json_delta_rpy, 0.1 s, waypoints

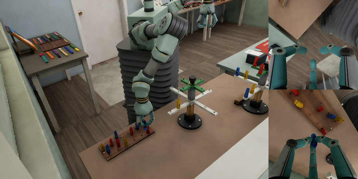R 189 -534 125, 0 -1 -100, 25 97 -1, 9, tips 0 -12 145, 12 7 146, -10 5 146. L 350 177 414, 0 0 -100, -70 -71 0, 38, tips 0 27 132, 23 -13 132, -23 -13 132. Base. Camera 528 -1191 829, -41 72 -55, 90 43 -10

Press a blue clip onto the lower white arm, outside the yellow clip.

{"right": {"position": {"x": 57.4, "y": 50.9, "z": 53.6}, "rotation": {"roll": 0.4, "pitch": 0.4, "yaw": -3.9}, "grip": 0.00, "thumb": {"thumb_x": 0.0, "thumb_y": 8.5, "thumb_z": -4.3}, "index": {"index_x": -18.0, "index_y": -8.0, "index_z": -10.0}, "middle": {"middle_x": 16.0, "middle_y": -4.6, "middle_z": -8.3}}, "left": {"position": {"x": -0.8, "y": -0.8, "z": 0.3}, "rotation": {"roll": 0.0, "pitch": 0.2, "yaw": -0.5}, "grip": 0.26, "thumb": {"thumb_x": 0.0, "thumb_y": 0.8, "thumb_z": -0.1}, "index": {"index_x": 0.5, "index_y": 0.8, "index_z": -0.1}, "middle": {"middle_x": 0.0, "middle_y": -0.1, "middle_z": -0.1}}, "base": {"forward": 0.0, "left": 0.4, "turn_left": 0.0}}
